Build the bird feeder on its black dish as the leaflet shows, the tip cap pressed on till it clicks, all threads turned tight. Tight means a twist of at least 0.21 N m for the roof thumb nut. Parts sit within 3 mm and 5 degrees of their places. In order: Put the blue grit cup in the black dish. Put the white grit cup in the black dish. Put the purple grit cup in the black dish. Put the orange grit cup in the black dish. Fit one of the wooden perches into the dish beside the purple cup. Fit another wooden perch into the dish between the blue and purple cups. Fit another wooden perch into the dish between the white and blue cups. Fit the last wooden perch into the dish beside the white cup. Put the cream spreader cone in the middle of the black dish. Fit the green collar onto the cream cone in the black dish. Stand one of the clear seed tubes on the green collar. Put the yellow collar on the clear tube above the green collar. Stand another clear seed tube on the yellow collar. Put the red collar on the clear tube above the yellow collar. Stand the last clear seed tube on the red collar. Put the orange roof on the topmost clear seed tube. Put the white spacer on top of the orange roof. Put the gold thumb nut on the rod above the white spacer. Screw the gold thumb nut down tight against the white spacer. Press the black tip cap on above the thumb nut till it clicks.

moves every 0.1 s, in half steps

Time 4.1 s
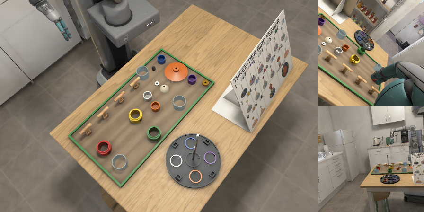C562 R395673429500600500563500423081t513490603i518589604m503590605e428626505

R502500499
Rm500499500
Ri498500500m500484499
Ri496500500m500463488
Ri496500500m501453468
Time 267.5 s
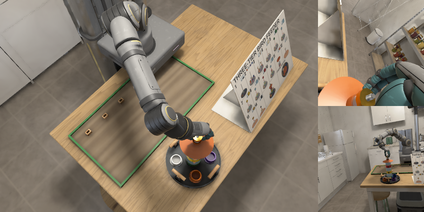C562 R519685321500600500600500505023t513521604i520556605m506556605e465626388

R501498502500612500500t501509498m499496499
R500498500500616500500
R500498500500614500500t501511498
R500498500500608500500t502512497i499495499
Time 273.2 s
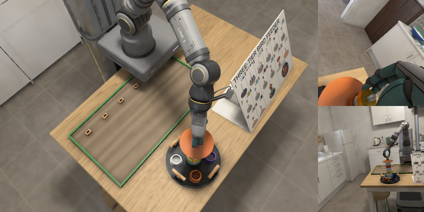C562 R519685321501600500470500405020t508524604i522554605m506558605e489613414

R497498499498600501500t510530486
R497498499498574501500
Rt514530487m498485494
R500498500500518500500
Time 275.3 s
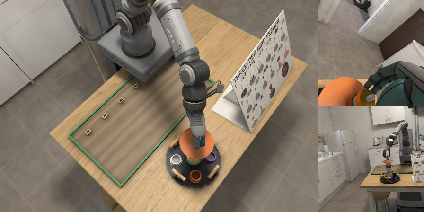C562 R519685321501600500502500400033t512516604i520562605m505562605e484611414

R499500498500506500500t501504500i500496500m500496500
R500500500500508500500t501508499i499496499m500496499
R500500500500510500500t502519495i499492498m499492497
R500500500500510500500t503526490i498488496m499488495
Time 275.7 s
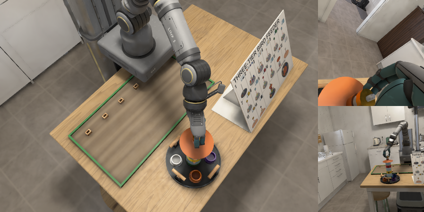C562 R519685321501600499498499400022t513522604i520557605m505558605e485611414

R499500498500516500500
R499500498500544500500t503526490i498486496m500486495
R499500498501574502500t504528489i498485496m500484494
R499500498501600502500t504529488
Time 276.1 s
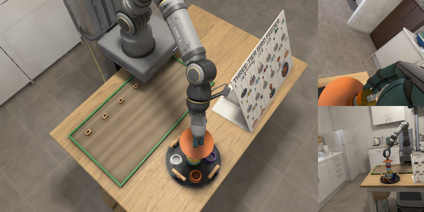C562 R519685321501600500479500402020t510523604i520555605m506558605e489613414

R497500499501606502500t507529488
R496500501498582501500m498483493
hold
Rt514529488i498489496
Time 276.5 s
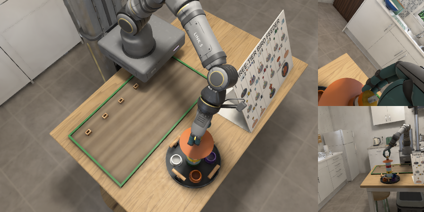C562 R520685321500600499438500422019t504524603i520553605m505558605e498619411

hold
hold
Rt516528488
R494500502503504501500
R494500502502508499500
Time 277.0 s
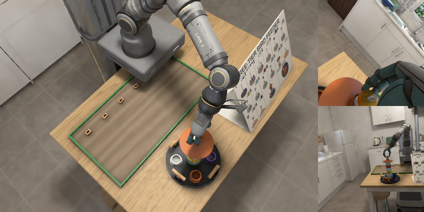C562 R520685321500600499435499424018t505524603i522553605m504558605e499620411

R496500501502524499500t517528488i496488495
R494498502500546500500
R496498501501566502500
R496500501501578502500t516529487i496486495
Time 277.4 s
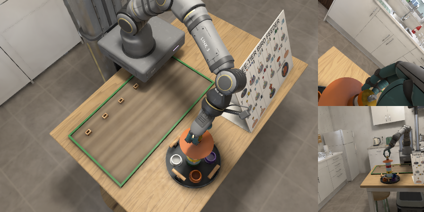C562 R520685321500600499420499441019t508524603i522554605m504558605e502624409

R495500503502570499500
R495500503502548499500
Rt517530487m500482492
hold
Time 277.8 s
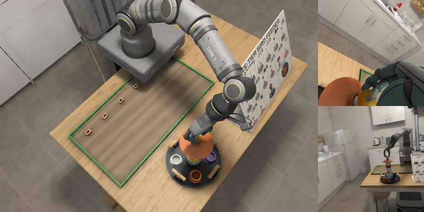C562 R519685321500600499407500462019t508524604i522555605m505557605e505631403

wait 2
R500500500500502500500t517530486i496484494m500485493
hold
R500500500500500500500t510516495i498492497m499492497
R499500498500498500500t499500500i500499500m499500500
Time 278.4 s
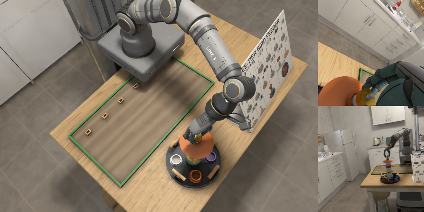C562 R519685321500600499407500462020t509523604i522555605m506557605e505631403

R499500498500482500500t499499500i500501500m499501500
R499500498500456500500t500499500i500501500m500501500e480456528
R500500500500432500500t501499500i500502500m500502500
R500498500500418500500t501498500i500503500m500503500
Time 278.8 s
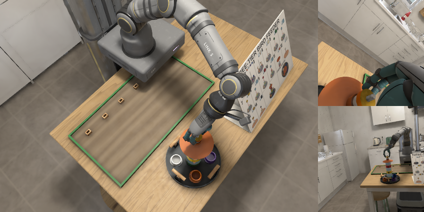C562 R519685321500600500416500446025t508520604i522557605m505559605e503626406

R500500500500408500500t503494500i499506500m500506500
R498500501500400500500t504494500m500504500
R499500503500390500500t503497500i499503500m500501500
R499500503500380500500
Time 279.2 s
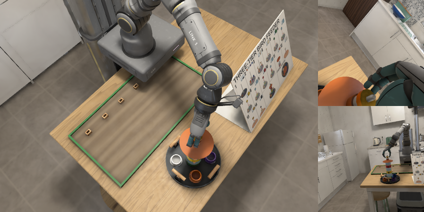C562 R519685321500600500455500410035t512515604i521563605m505563605e494616413

R500496500499394498500i499500500
R499496498497430499500
hold
Rt501501500
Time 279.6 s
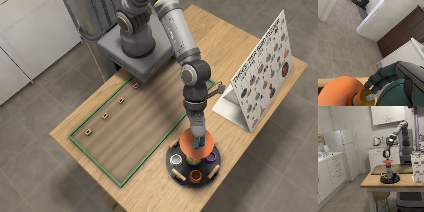C562 R519685321500600499500499400035t512515604i520563605m505562605e485611414

hold
hold
R500500500502502499500t500502500i500497500m500497500
R500500500502506499500t500507500i500492500m500492500
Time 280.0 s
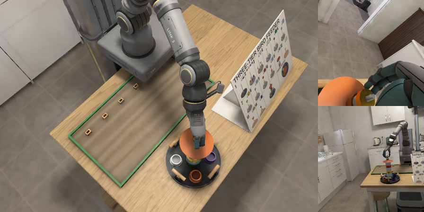C562 R519685321500600500501500400031t513517604i520561605m505561605e484611414

R500500500500508500500i500494500m501494500
R500500500500510500500t501508499i500496499m500497499
R500500500500510500500t502517495i499493497m500493496
R502500499500516500500t503527490i498487496m499487494
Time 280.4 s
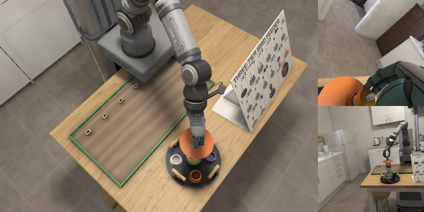C562 R519685321500600500495500400022t513522604i520557605m505557604e485611414

R502498499500544500500t503527489i498486496m499487494
R502498499500574500500t504528489i498485496m500486495
R501498497500598500500t505528488i498485495
R499498498498604501500
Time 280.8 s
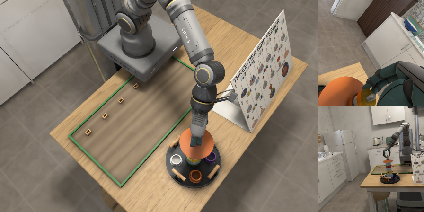C562 R519685321501600500458501409019t506524603i521555605m506557605e492614413

R500498500498580501500t510528489m499485494
R498498501t514528488i497488496m498484493
Rt517528488
Rt519528488
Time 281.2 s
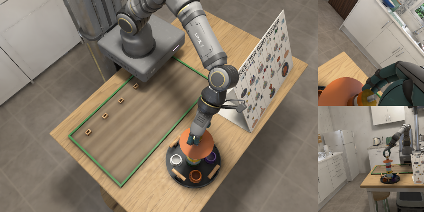C562 R519685321500600499436500423018t502525602i521553604m506557605e498619411

hold
Rt521528488i497488496m498483493
Rt512515496i498494498m499491497
Rt499500500i500499500m500499500
Rt500499500i500501500m500501500
Rt500499500i500502500m500501500
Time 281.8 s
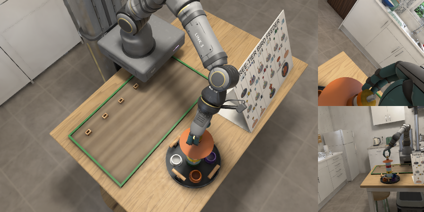C562 R519685321500600499435499424021t501523602i522555605m506559605e498620411

Rt501498500i500502500m500502500
Rt501497500i500502500m500502500
Rt505490501i500509500m500508500
Rt508488502i499514500m499509500
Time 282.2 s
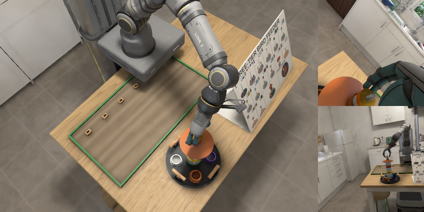C562 R519685321500600499435500424034t504517603i522562605m506565605e498620411

Rt508491502i498511500m499506500
Rt506496501i499504500m499502500
Rt504499500i499499500
hold
hold
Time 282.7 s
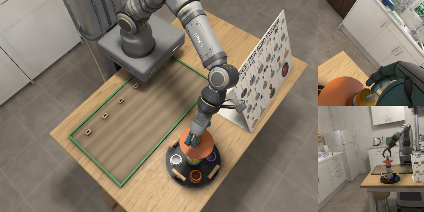C562 R519685321500600499435500424045t512511604i520568605m505568605e498620411

hold
hold
hold
R498500497
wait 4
R498482501
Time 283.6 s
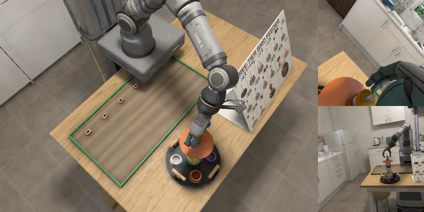C562 R519685321500600499435500424045t512511604i520568605m505568605e498620411

R496468508500502500500
R481474540500508500500
R468492570500514500500
R469504568500514500500
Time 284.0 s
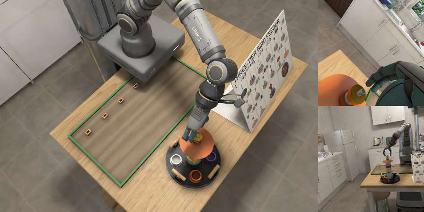C562 R517681326500600499433500426045t512511604i520568605m505568605e496616415

R479506544
hold
hold
hold
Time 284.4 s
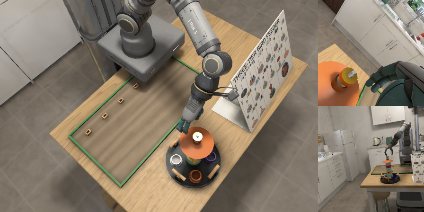C562 R514682331500600499430500429045t512511604i520568605m505568605e494614418

hold
R487518541500508500500t501505500i500495500m500495500
R475538583500514500500
R467554618500522500500t500505500i500495500m500495500
R466562630502524499500t500504500i500496500m500495500
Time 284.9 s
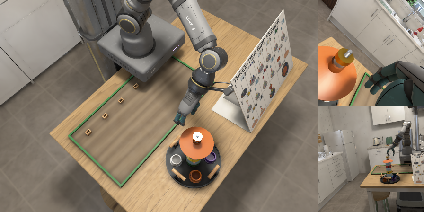C562 R511687341500600499426499433036t513515604i520563605m505564605e490610423

R471566631503524501500t500504500i500496500m500495500
R475568634503526501500i500496500
R481568635501526502500t500503500i500499500m500498499
R485568637501526502500t501512498i499495499m500494498
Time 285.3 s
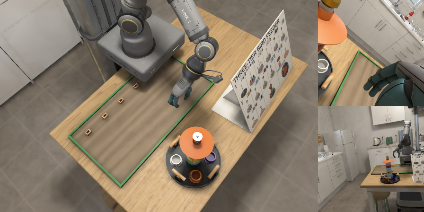C562 R507697362501600499417500444027t513519604i520559605m505559605e485607429

R492568637501526502500t500501500i500499500m500499500
R498568638503526501500t500507498i500496499m500496499
R504568636503526501500t499495501i501502501m500503501
R506568636503526501500
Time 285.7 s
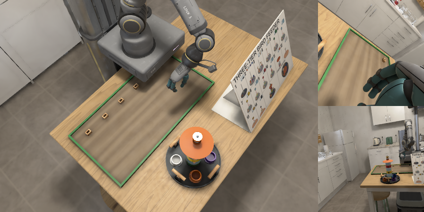C562 R506708384500600499410500456018t513525603i520556605m505556604e484607433

R514568636503526501500
R518568636502526499500
R525568636502526499500
R531568634502526499500
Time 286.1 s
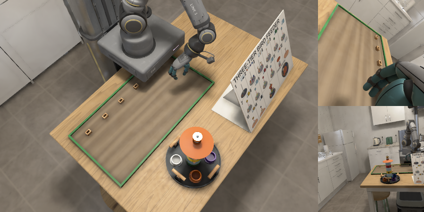C562 R509719406500600499405500469026t512520605i520559606m505559605e491609437

R536570630503526501500
R541568623503524501500
R531550588503518501500
R518528551
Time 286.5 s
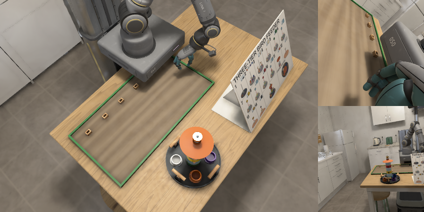C562 R514730425499600499402499481026t512520605i520559606m505559605e502615443

hold
R503504505
hold
hold
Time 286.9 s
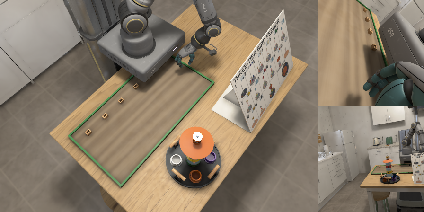C562 R515731428500600500401500483026t512520605i520559606m505559605e503616443

B497498500
B487493500
B474485500
B461478500
